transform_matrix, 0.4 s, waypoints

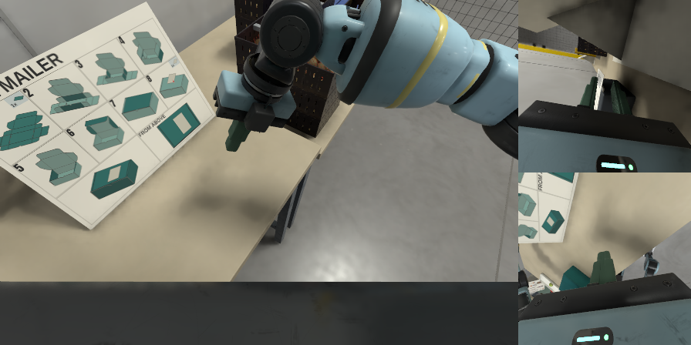R 463 47 960, -9 41 -91, 20 -88 -42, 0. L 656 436 860, 70 -69 -18, -13 13 -98, 26. Base. Camera 183 0 1298, 54 0 -84, 0 -100 0
right matrix: 0.976 0.199 -0.088 0.463 0.218 -0.884 0.414 0.047 0.004 -0.423 -0.906 0.960; gripper: 0.000
left matrix: -0.701 -0.127 0.702 0.656 -0.713 0.129 -0.689 0.436 -0.003 -0.984 -0.180 0.860; gripper: 0.026
base: 0.000 0.000 0.000

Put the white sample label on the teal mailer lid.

left matrix: -0.700 -0.051 0.712 0.692 -0.714 0.055 -0.698 0.401 -0.004 -0.997 -0.074 0.856
